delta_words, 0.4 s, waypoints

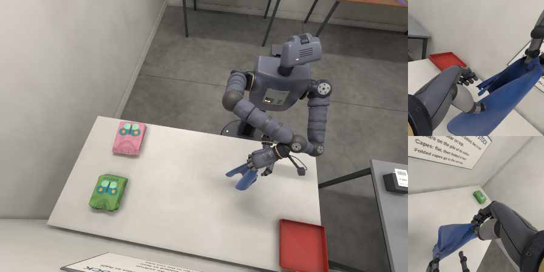R 237 841 225, -15 99 -2, -94 -15 -29, 0, tips 16 44 123, 21 58 125, 4 57 125, -13 53 122, -27 55 110. L 288 969 256, -68 41 -61, -67 1 75, 61, tips 15 -9 124, 21 -85 125, 4 -85 125, -12 -86 122, -27 -87 109. Base. Camera 1298, 0 91 42, 100 -1 0

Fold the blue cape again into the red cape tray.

R right 0t501508497i499492497m500498499r500501500l500500500 L left 5 down 4 near 15 close 6t500497500i500503500m500502500r500502500l500501500 B500500500
